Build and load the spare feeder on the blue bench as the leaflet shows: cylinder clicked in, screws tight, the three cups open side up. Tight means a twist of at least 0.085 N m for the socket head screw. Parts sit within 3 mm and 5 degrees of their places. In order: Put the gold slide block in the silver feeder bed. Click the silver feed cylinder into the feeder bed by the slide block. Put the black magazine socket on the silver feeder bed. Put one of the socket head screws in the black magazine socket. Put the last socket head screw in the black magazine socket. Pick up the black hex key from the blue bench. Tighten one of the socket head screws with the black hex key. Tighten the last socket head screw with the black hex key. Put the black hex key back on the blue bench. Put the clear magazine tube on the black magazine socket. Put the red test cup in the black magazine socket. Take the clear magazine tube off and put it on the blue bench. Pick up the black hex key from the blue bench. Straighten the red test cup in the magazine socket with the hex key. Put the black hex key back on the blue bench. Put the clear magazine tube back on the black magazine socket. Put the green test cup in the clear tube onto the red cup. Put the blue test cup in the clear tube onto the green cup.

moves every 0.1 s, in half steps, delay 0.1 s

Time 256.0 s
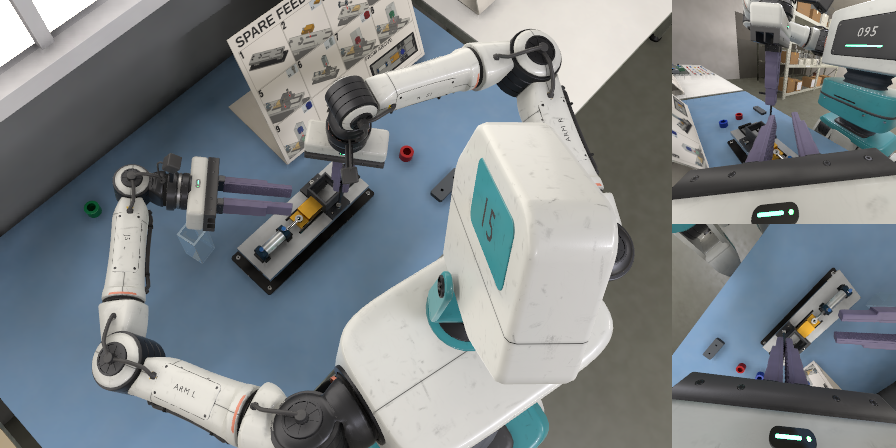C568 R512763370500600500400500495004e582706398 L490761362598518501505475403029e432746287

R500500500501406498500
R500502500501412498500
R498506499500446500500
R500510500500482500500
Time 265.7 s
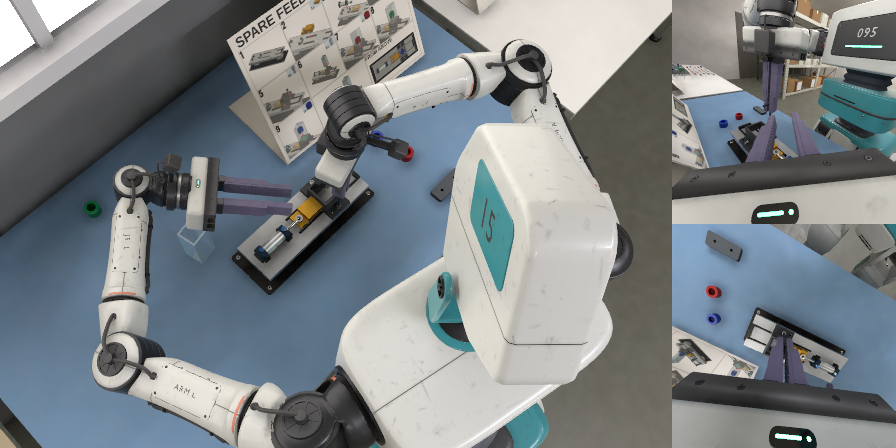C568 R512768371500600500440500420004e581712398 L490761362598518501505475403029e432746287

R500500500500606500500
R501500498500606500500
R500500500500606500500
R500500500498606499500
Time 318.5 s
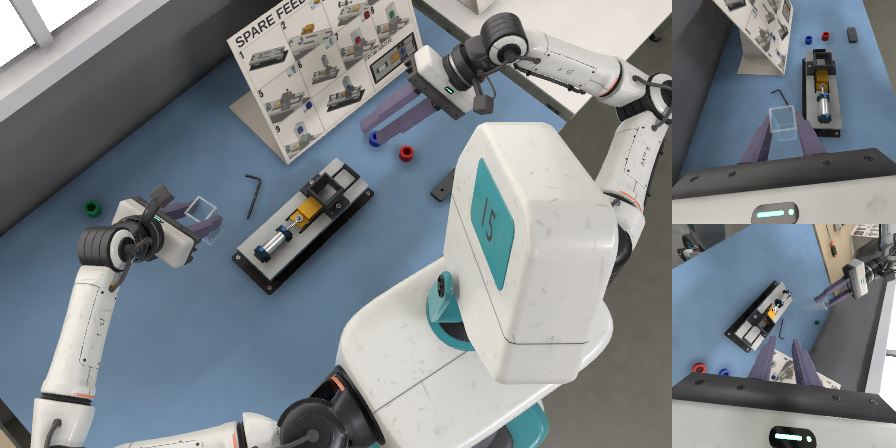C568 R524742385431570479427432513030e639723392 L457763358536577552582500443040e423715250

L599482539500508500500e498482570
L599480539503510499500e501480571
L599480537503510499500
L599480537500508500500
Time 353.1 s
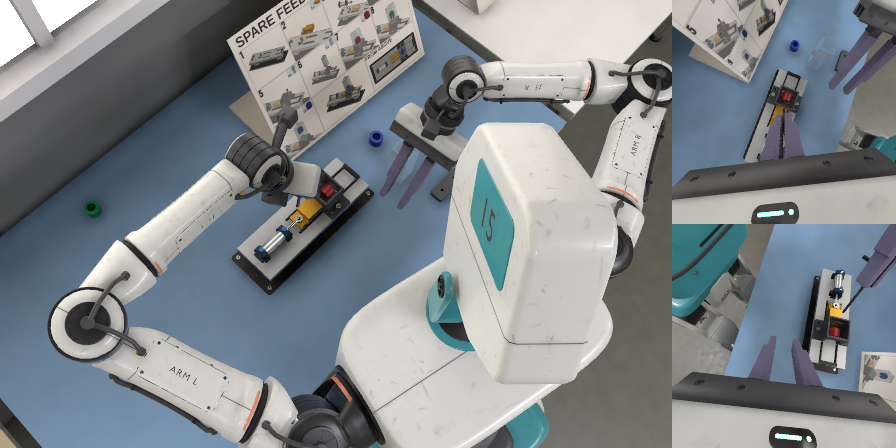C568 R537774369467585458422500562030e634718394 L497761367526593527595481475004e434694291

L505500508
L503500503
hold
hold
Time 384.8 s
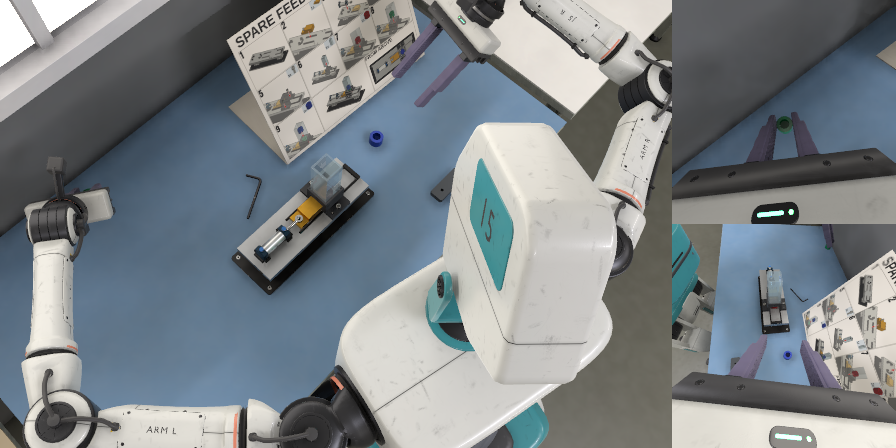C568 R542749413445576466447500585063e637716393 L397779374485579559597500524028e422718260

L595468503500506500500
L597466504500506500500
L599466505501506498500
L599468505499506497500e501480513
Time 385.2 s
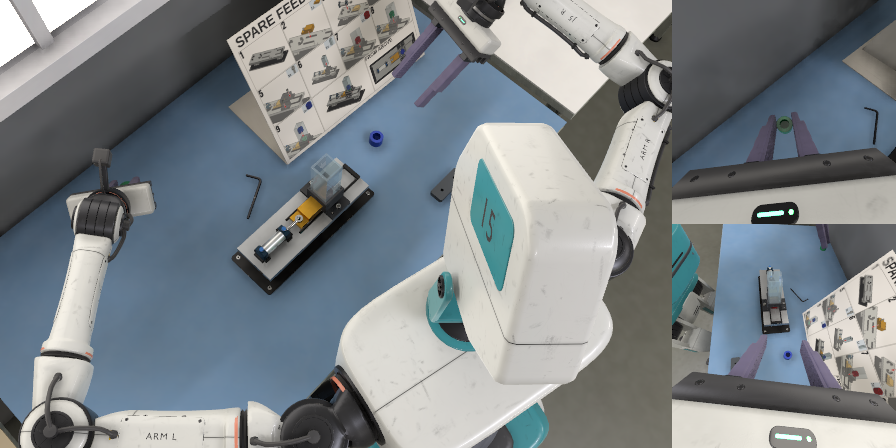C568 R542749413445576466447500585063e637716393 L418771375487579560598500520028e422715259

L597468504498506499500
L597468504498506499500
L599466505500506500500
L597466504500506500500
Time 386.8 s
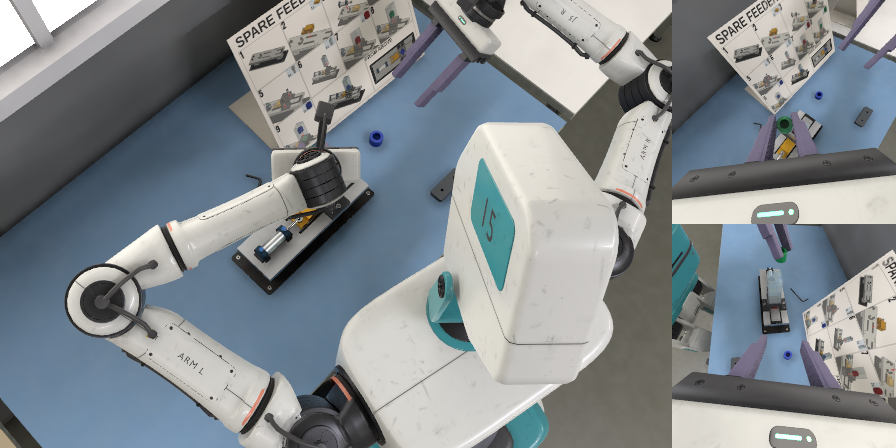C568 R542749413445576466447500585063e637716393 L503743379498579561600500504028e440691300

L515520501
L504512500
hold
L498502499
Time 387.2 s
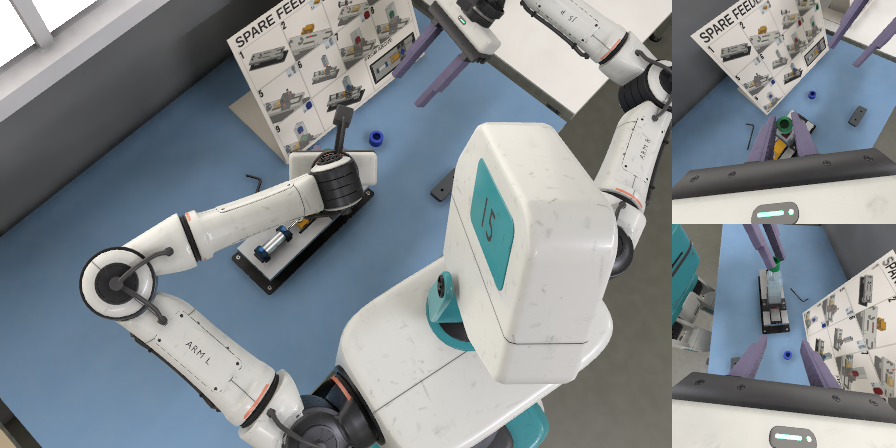C568 R542749413445576466447500585063e637716393 L506747379498579561600500503028e441692302

hold
hold
hold
L499512502
L499524504
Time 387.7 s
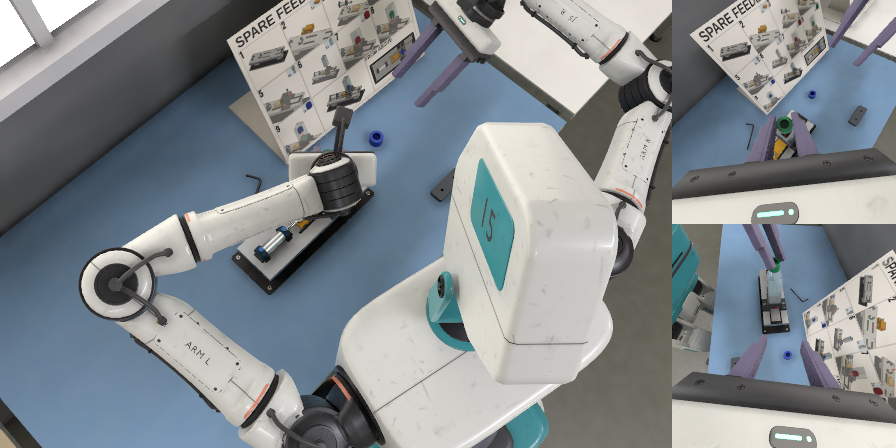C568 R542749413445576466447500585063e637716393 L506747379498579561600500503028e441693302

L499526502500502500500
L500522500
L500518500
L500516500
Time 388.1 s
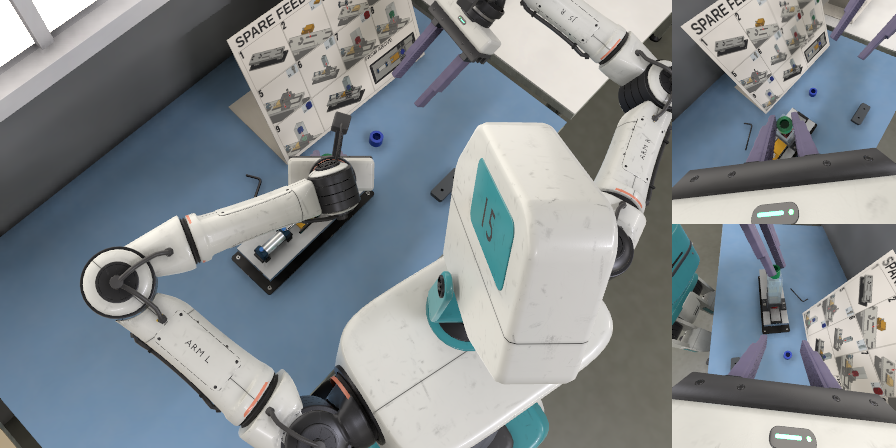C568 R542749413445576466447500585063e637716393 L505753379499579561600500502028e440696303

L500510500
hold
hold
L500500500500500500523
hold
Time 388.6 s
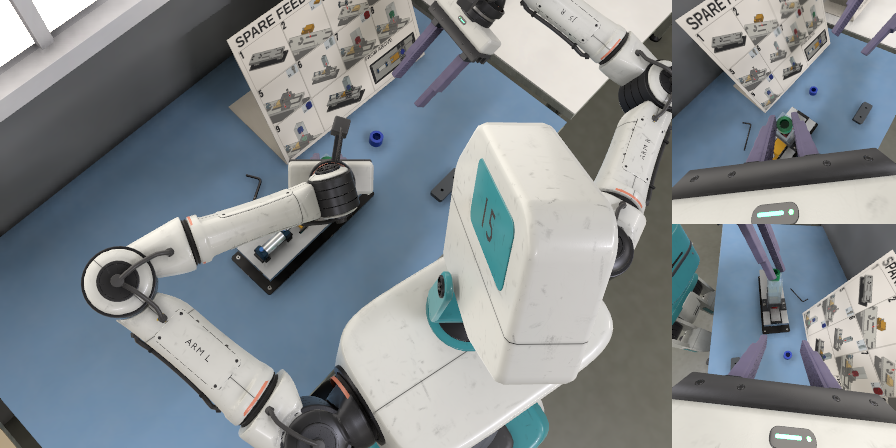C568 R542749413445576466447500585063e637716393 L505754379499579561600500502028e440696303

hold
hold
hold
hold
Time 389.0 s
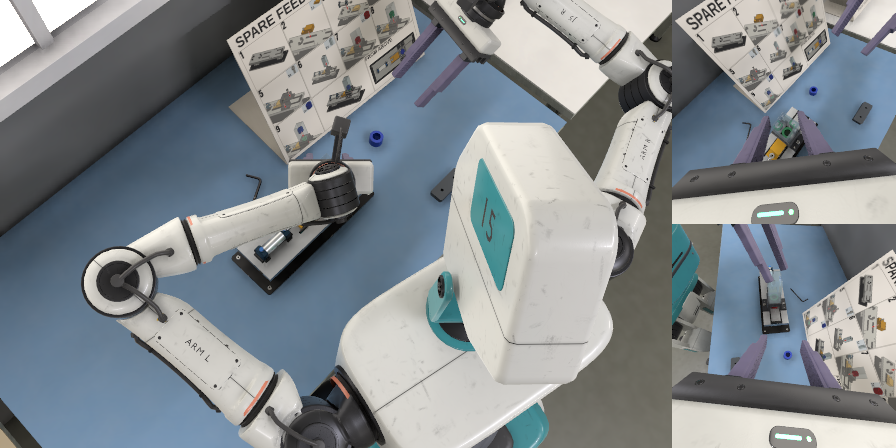C568 R542749413445576466447500585063e637716393 L505754379499579561600500502051e440696303

L500490500
L500474500e503480492
L499470502
L500480500
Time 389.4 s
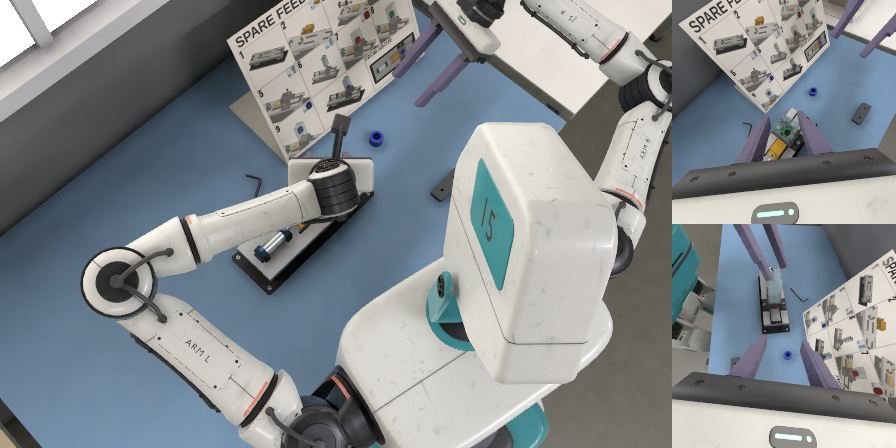C568 R542749413445576466447500585063e637716393 L505751379499579561600500502051e440694302

L500492500
hold
L500498500
hold
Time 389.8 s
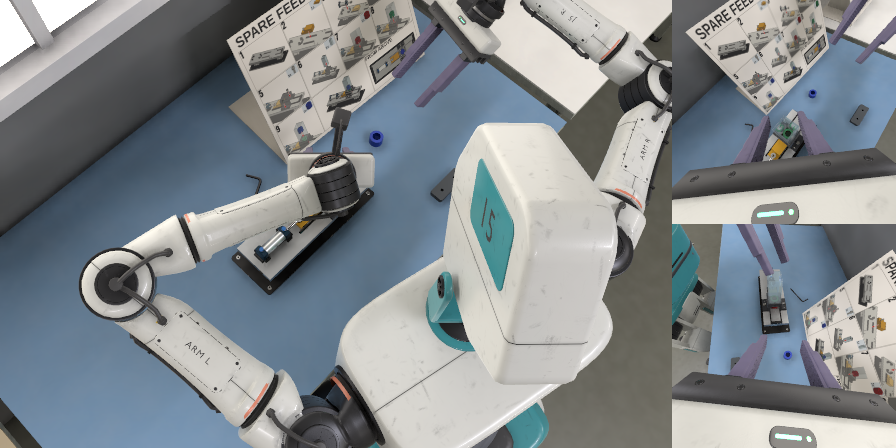C568 R542749413445576466447500585063e637716393 L505749379499579561600500502051e440693302

hold
hold
R496516500500508500493 L488482491500498500500
R490534503501518498500 L473468481500496500500
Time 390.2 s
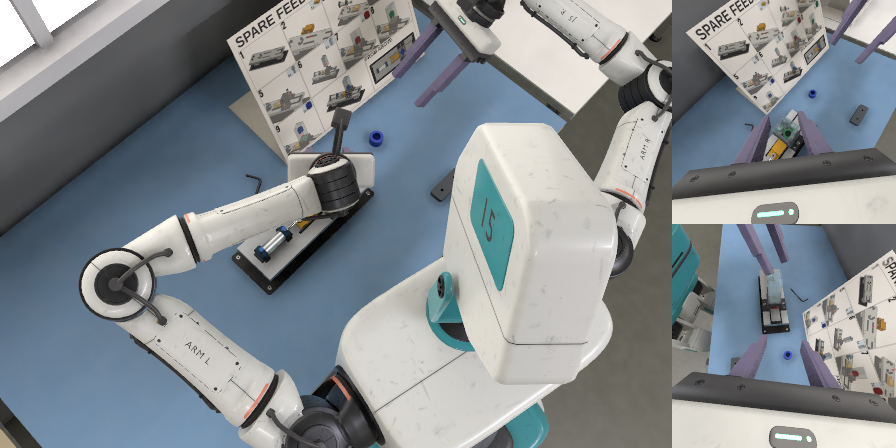C568 R542750413445576467449500586063e638717392 L504747379498579561600500503051e440692301

R486550503501526498500 L442480472500490500500
R483562506501530498500 L412498467502486501500
R481566506501534498500 L397508466502484501500
R481566506501536498500 L396510464500484500500e459520414
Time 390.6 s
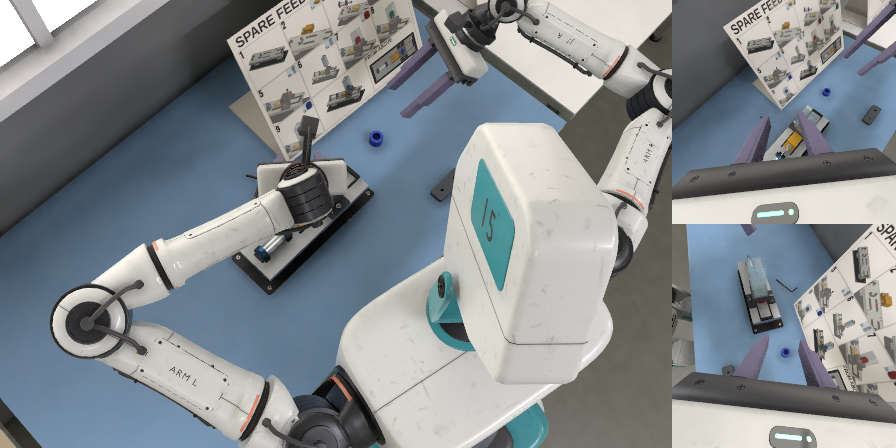C568 R538763414440578481470500595056e643720390 L487745372492578562599500512051e431695286

R483568506501534498500 L396508464500484500500e468520414
R485566507501532498500 L396508464502482501500e473526413
R485556505501530498500 L396510464502482501500e479530413
R489544502502524501500 L396508464499484502500e486530418
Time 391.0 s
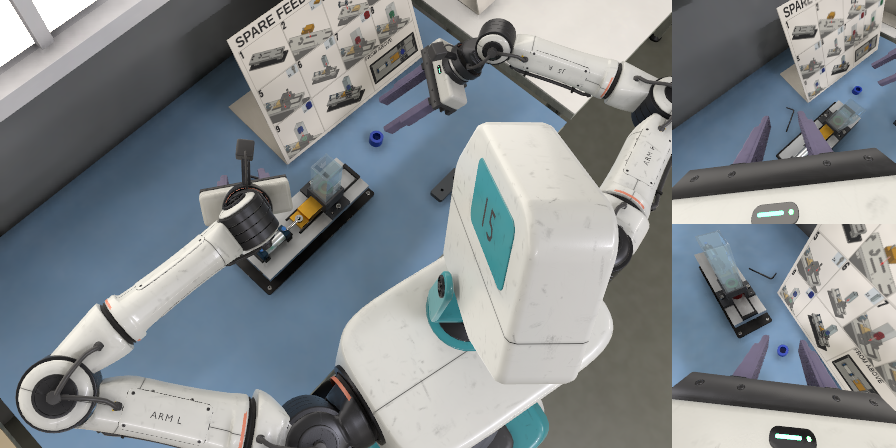C568 R534778415439579496494500600056e645722388 L464747363485577562597499525051e425701266

R495526502502514501500 L398508464499484502500e491528420
R499512502500506500500 L402508466502484501500
L419506472502486501500
L439504480499490502500
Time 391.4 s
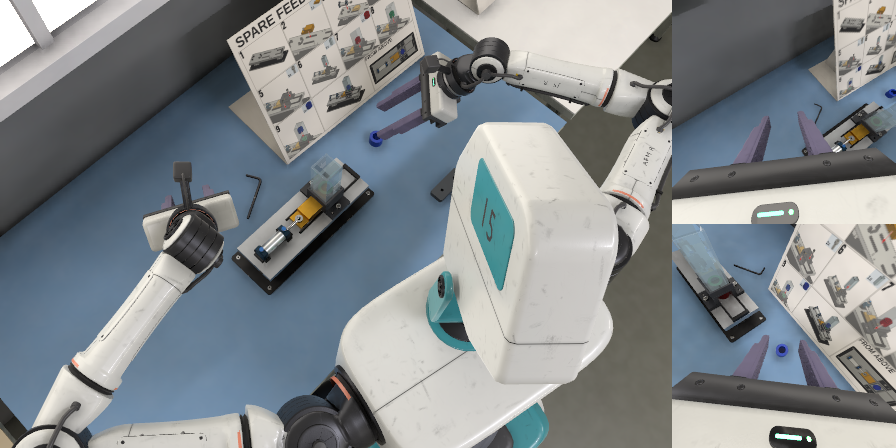C568 R533781416438579501501500600056e645723388 L443749356478577560594499535051e424708249

L467502490499494502500
L491500497
hold
hold
R496516500
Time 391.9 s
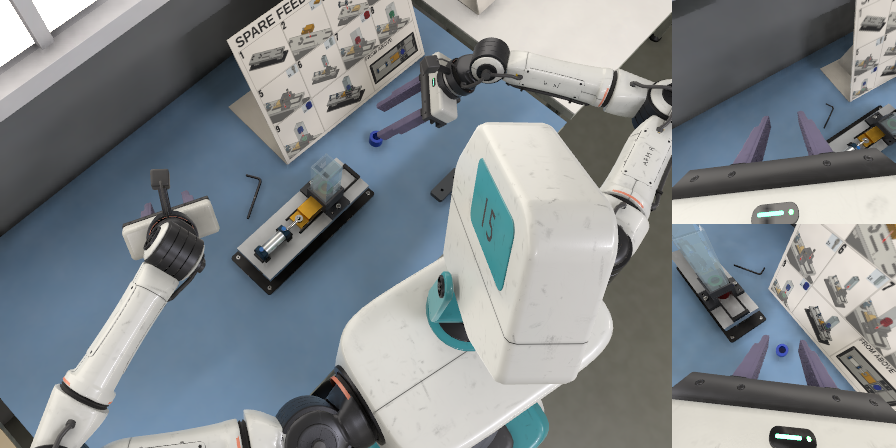C568 R533781416438579501501500600056e645723388 L439749354476577559593500538051e424709247

R491534501
R489548500
R489554500
R491548501e486506508
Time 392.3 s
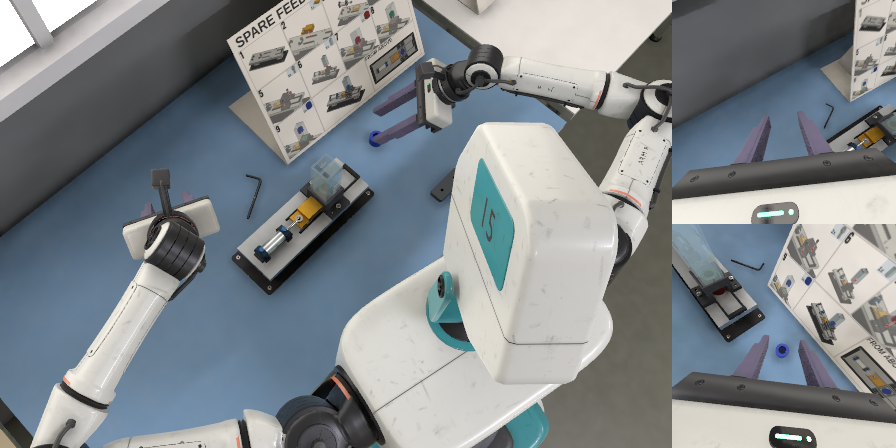C568 R531789416438579500501500600056e642726389 L439749354476577559593500538051e424708247

R495538502e492502505
R497522501e495506502
R500512500
hold
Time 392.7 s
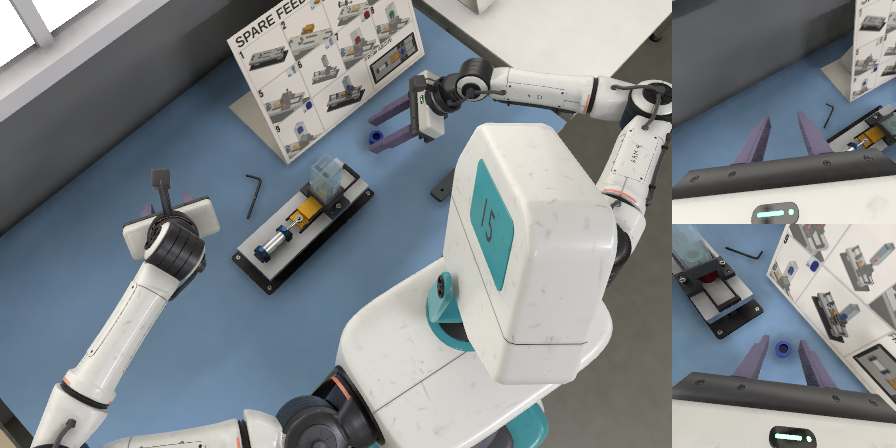C568 R530797416438579500501500600056e641727390 L439749354476577559593500538051e424708247

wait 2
R501500498500500500460
R500500500500500500460
R500500500500500500460
hold
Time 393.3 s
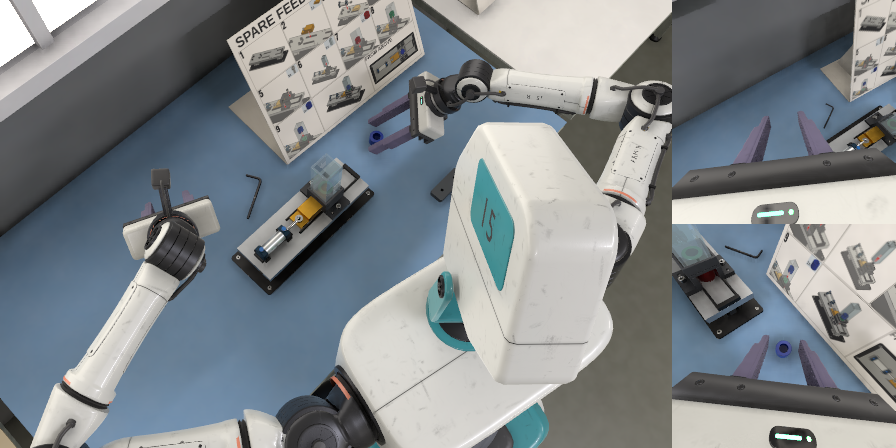C568 R530797416438579501501500600056e641727390 L439749354476577559593500538051e424709247

R500500500500500500460
R502500501500500500471
hold
R500500500
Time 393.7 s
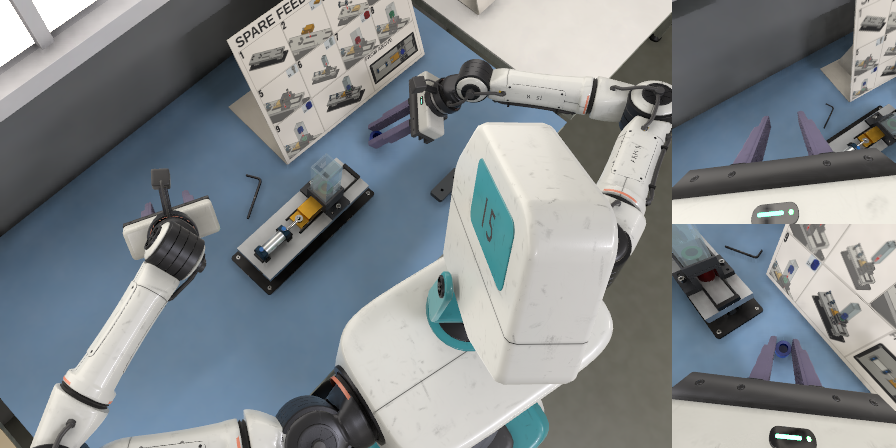C568 R531797416438579501501500600028e641727390 L439749354476577559593500538051e424709247

R500492500
R500476500
R503458499
R504446500
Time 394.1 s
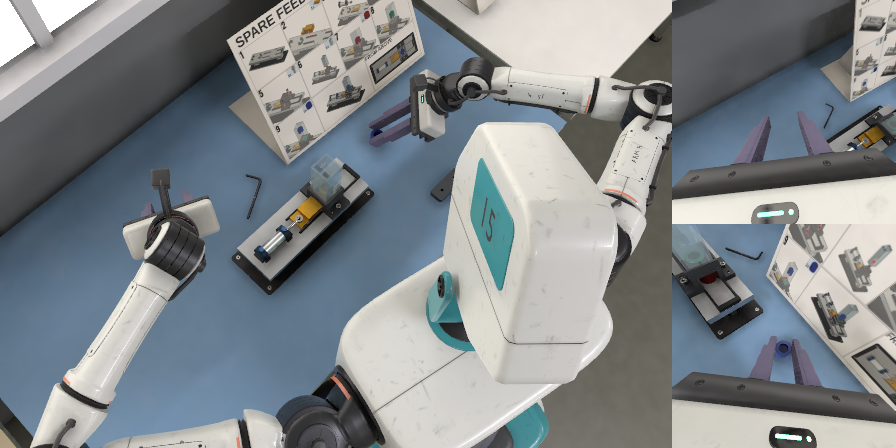C568 R531793416438579501501500600028e642726390 L439749354476577559593500538051e424709247

R504444500
R504452500
R504470500
R502488501
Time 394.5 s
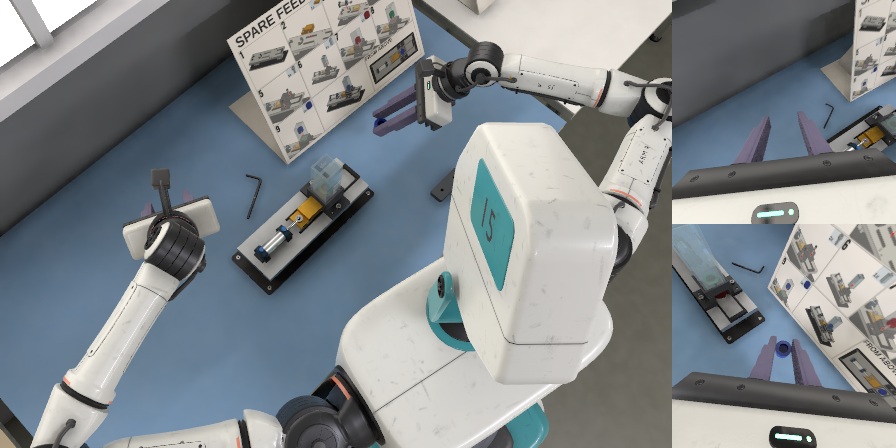C568 R532782416438579501501500600028e644723389 L439749354476577559593500538051e424709247

R500498500
hold
hold
R491478490
R481452476
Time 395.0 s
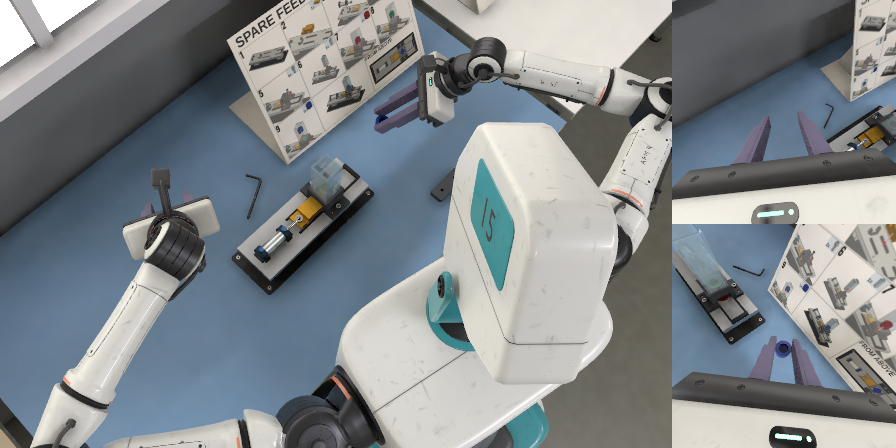C568 R532781416438579501501500600028e644723389 L439749354476577559593500538051e424709247

R475430465
R468416458500498500500
R465410455e474466514
R464410454498498499500
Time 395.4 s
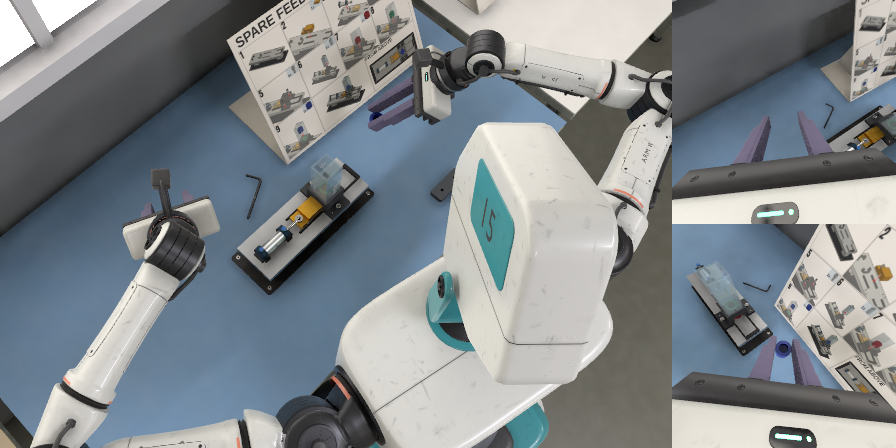C568 R526764408438579501500500600028e640717391 L439749354476577559593500538051e424709247

R461414449498498499500
R457420444500496500500
R450436434
R444454426
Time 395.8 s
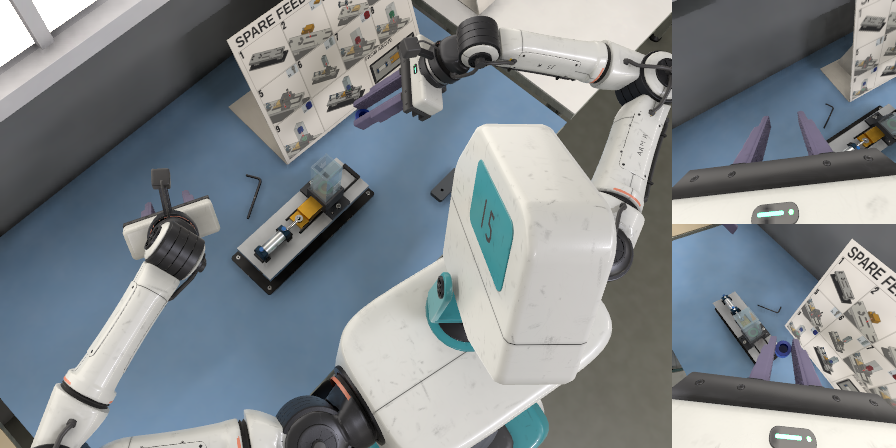C568 R517746396439579499499500600028e629709395 L439749354476577559593500538051e424709247

R440474425499498502500
R444496426
R459518449e454488509
R478530473e479498505
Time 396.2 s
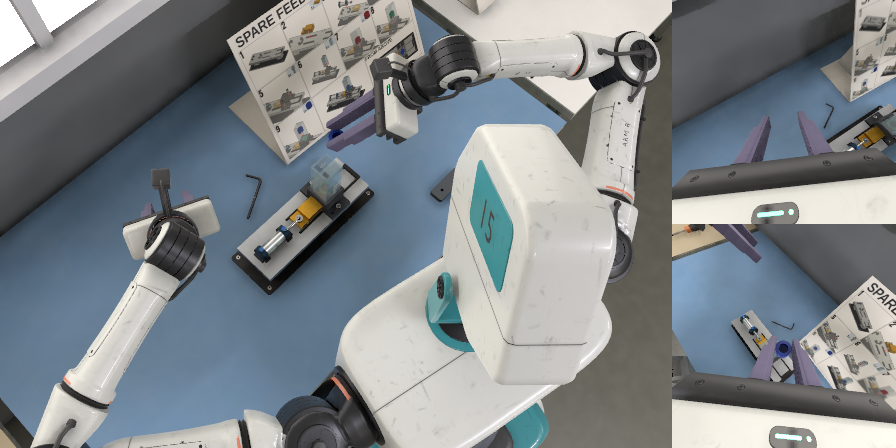C568 R504742379439579499498500600028e616704398 L439749354476577559593500538051e424709247

R493524489
R499514497500498500500
hold
R500502500
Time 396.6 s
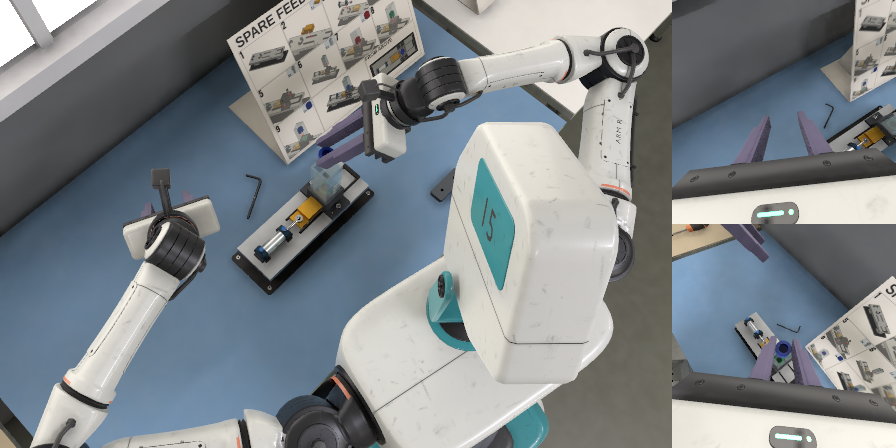C568 R503746377438579498497500600028e616705399 L439749354476577559593500538051e424708247

hold
hold
hold
R501512498
R503524499
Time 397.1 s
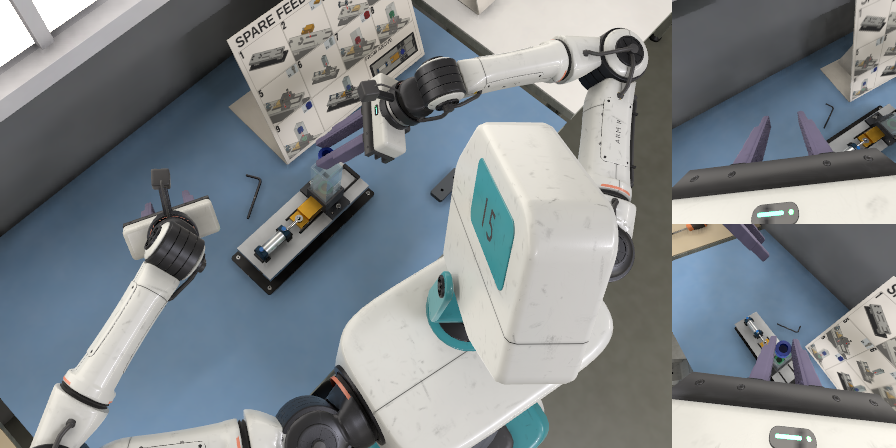C568 R503747377438579498497500600028e616706399 L439749354476577559593500538051e424708247

R503526499
R503522499
R501520498500502500500
R500518500
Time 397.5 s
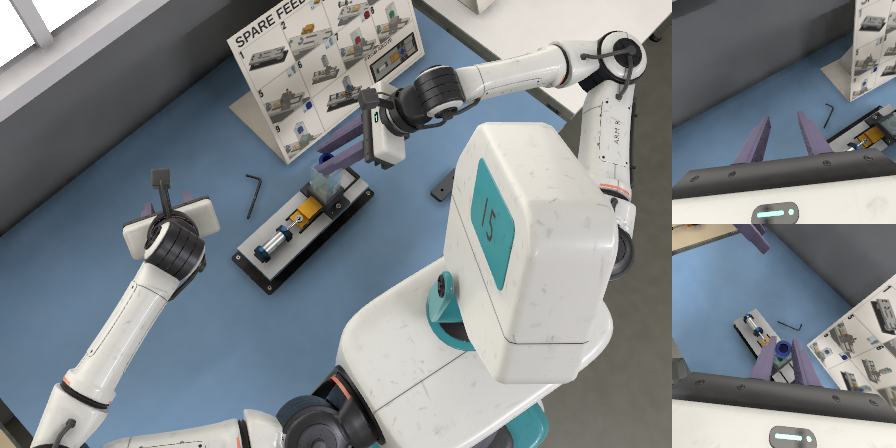C568 R503752377438579498497500600028e616708399 L439749354476577559593500538051e424708247

hold
R500502500
hold
hold
R500500500500500500523
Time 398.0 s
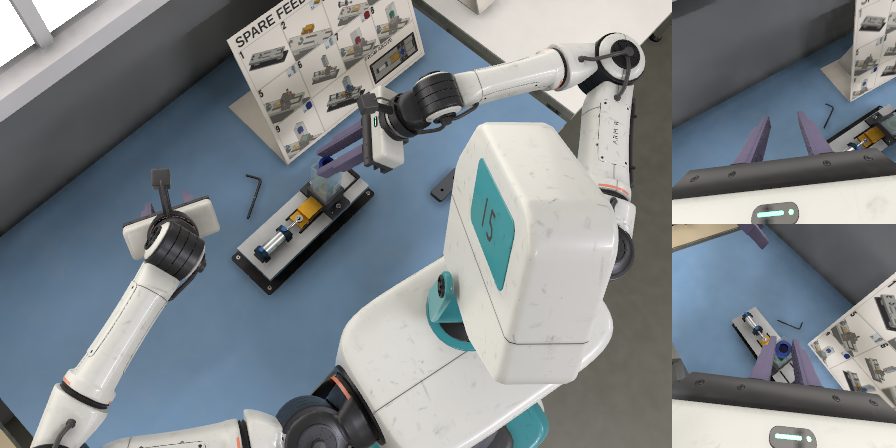C568 R503754377438579499498500600028e616709399 L439749354476577559593500538051e424708247

hold
hold
hold
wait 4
R500490500
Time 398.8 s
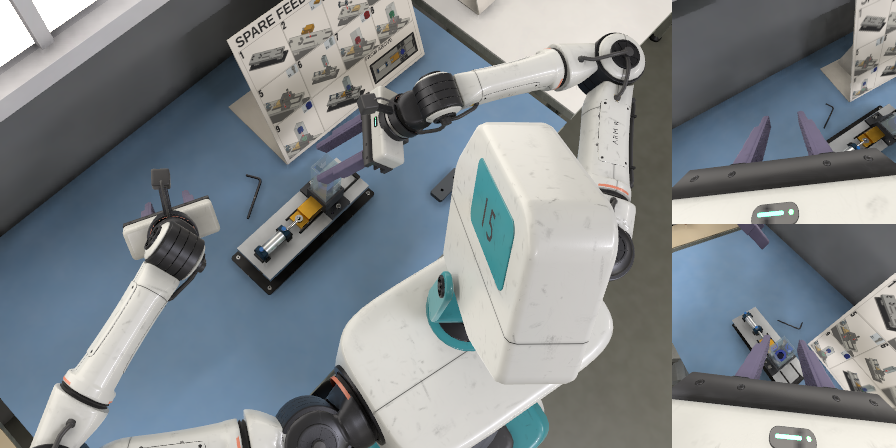C568 R503754377438579499498500600051e616709399 L439749354476577559593500538051e424708247

R500474500
R500470500
R500480500
R500492500
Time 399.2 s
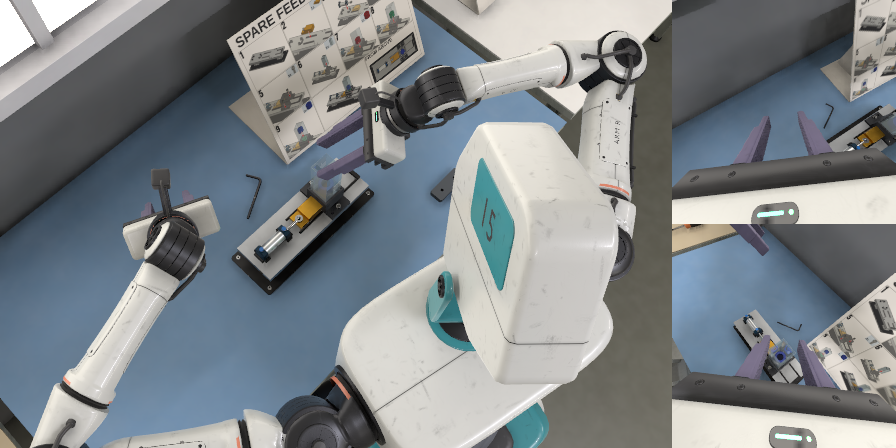C568 R503749377438579499498500600051e616707399 L439749354476577559593500538051e424708247

hold
R500498500
hold
hold
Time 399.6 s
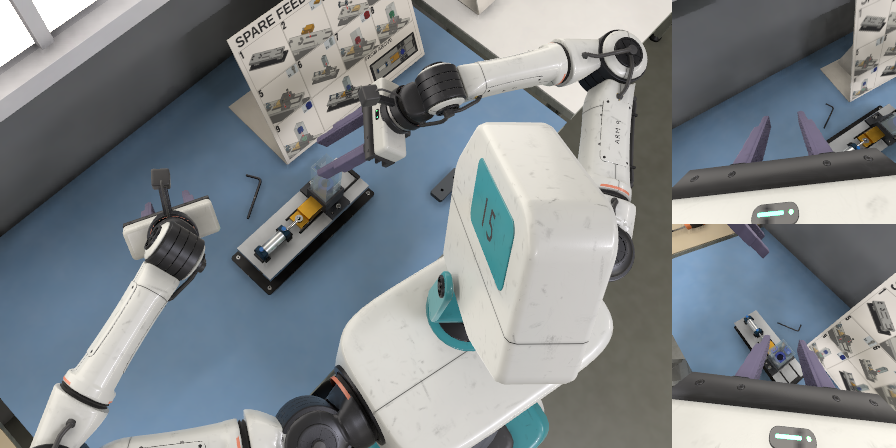C568 R503749377438579499498500600051e616707399 L439749354476577559593500538051e424708247

hold
R506482500
R515464501
R530450500
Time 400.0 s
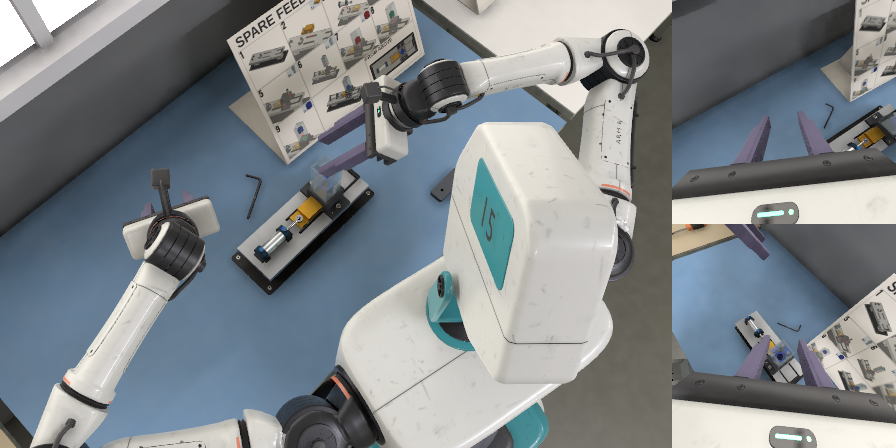C568 R505745377438579499498500600051e617705398 L439749354476577559593500538051e424708247

R543446499
R545450500
R538460501e533486487
R523478502e519488490
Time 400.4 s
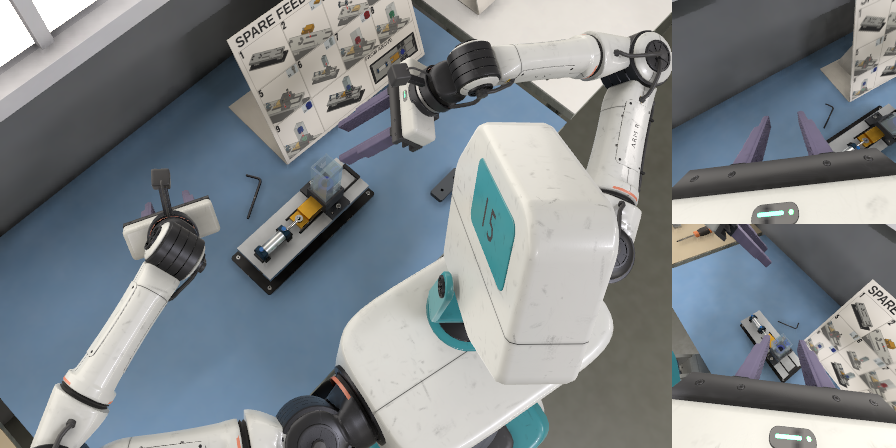C568 R514734377438578499498500600051e626702396 L439749354476577559593500538051e424709247

R510492502 L500500500
R502496501
R500498500
hold
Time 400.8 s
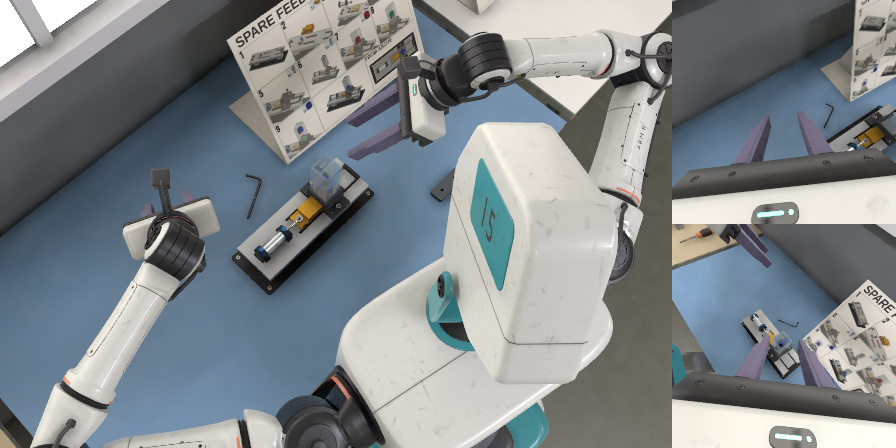C568 R515732377438579499498500600051e627702395 L439749354476577559593500538051e424709247

hold
hold
hold
hold
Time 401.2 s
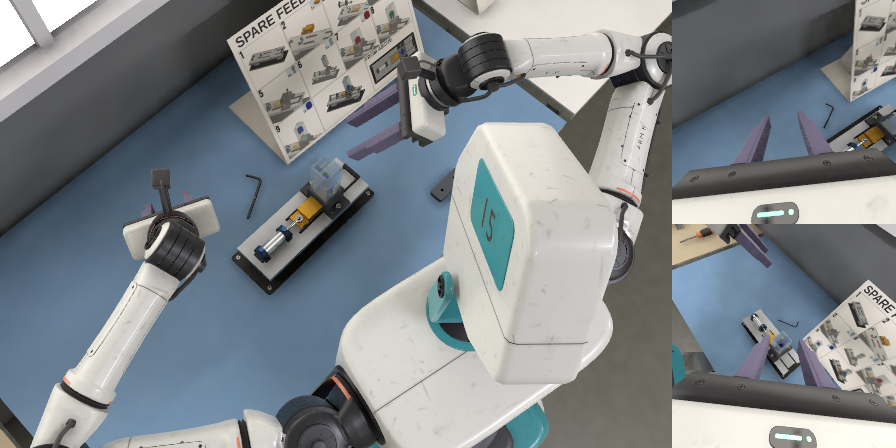C568 R515732377438579499498500600051e627702395 L439749354476577559593500538051e424709247

hold
hold
hold
hold
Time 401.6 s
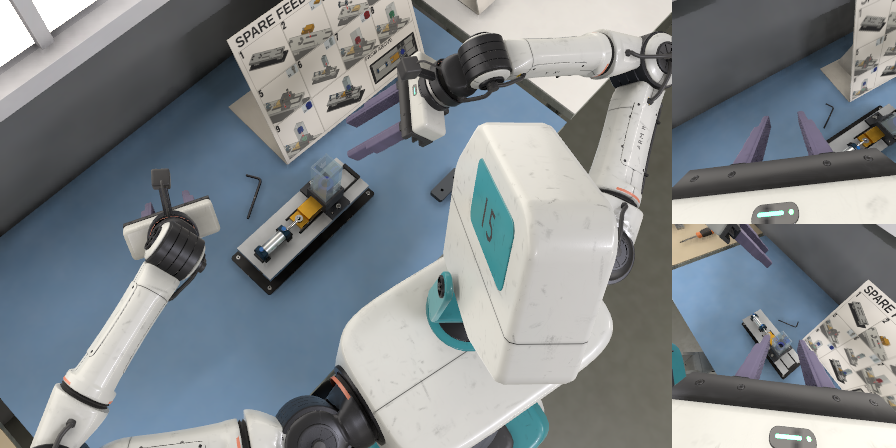C568 R515732377438579499498500600051e627702395 L439749354476577559593500538051e424709247

done
